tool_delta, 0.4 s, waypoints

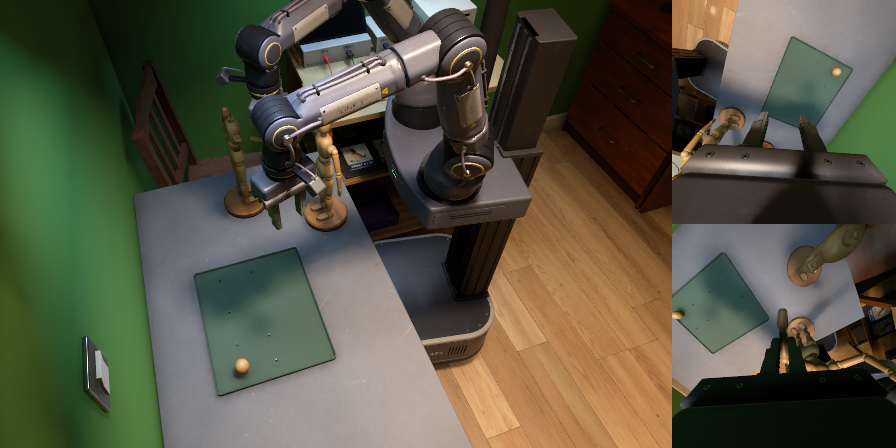R -149 764 886, 0 100 0, 13 0 99, 11. L -94 746 641, 0 100 0, -79 1 -62, 44. Base. Camera 1088, 0 77 64, 100 1 0

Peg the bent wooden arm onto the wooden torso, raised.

R489511492502516448489 L481492500499500501500 B500500500
